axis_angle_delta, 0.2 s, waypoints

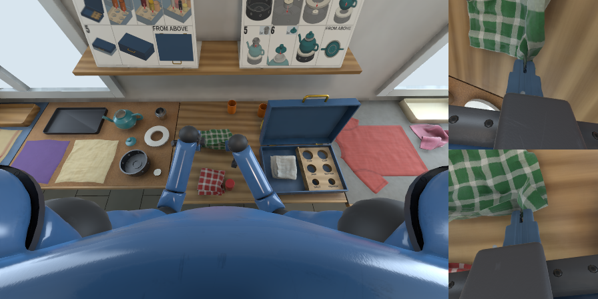R 493 -53 100, 43 -1 -90, 8 -100 4, 2. L 503 137 101, 33 0 -94, -94 -1 -33, 2. Base. Head 0 63. Camera 94 0 847, 45 0 -89, 0 -100 0

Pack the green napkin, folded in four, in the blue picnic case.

right position: -2.0 -0.1 -1.8; rotation: 0.03 1.00 -0.01 2.0; gripper: 0.4
left position: -1.9 0.1 -1.8; rotation: 0.01 1.00 0.00 4.0; gripper: 0.0
base: 0.0 0.0 0.0
